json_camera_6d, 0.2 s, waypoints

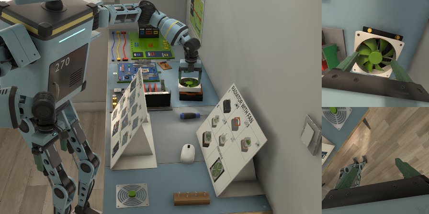R -370 172 1256, -3 85 53, -44 47 -77, 110. L 158 -143 2028, -2 85 53, 100 3 -1, 94. Base. Camera 1021, 2 -85 -53
{"right": {"position": [-0.370, 0.172, 1.256], "rotation": [0.898, 0.256, -0.358, -0.439, 0.466, -0.768], "gripper": 0.110}, "left": {"position": [0.158, -0.143, 2.028], "rotation": [0.030, -0.528, 0.849, 0.999, 0.033, -0.015], "gripper": 0.094}, "base": [0.000, 0.000, 0.000]}

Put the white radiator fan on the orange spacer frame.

{"right": {"position": [-0.371, 0.171, 1.256], "rotation": [0.901, 0.243, -0.359, -0.433, 0.467, -0.771], "gripper": 0.110}, "left": {"position": [0.167, -0.132, 2.027], "rotation": [0.036, -0.522, 0.852, 0.999, 0.031, -0.023], "gripper": 0.097}, "base": [0.000, 0.000, 0.000]}
